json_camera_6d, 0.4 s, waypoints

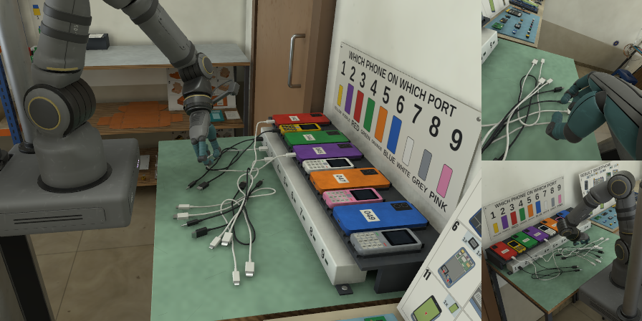R -57 4 852, 35 88 33, -30 44 -85, 8, tips 14 24 89, 15 54 90, 6 36 61. Base. Camera 502, 1 -89 -46
{"arm": {"position": [-0.057, 0.004, 0.852], "rotation": [0.888, -0.193, -0.418, -0.302, 0.441, -0.845], "gripper": 0.008, "thumb": [0.014, 0.024, 0.089], "index": [0.015, 0.054, 0.090], "middle": [0.006, 0.036, 0.061]}, "base": [0.000, 0.000, 0.000]}

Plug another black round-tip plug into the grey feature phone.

{"arm": {"position": [-0.060, 0.016, 0.836], "rotation": [0.644, -0.012, -0.765, -0.724, 0.313, -0.614], "gripper": 0.009, "thumb": [0.014, 0.023, 0.090], "index": [0.015, 0.055, 0.091], "middle": [0.006, 0.037, 0.062]}, "base": [0.000, 0.000, 0.000]}
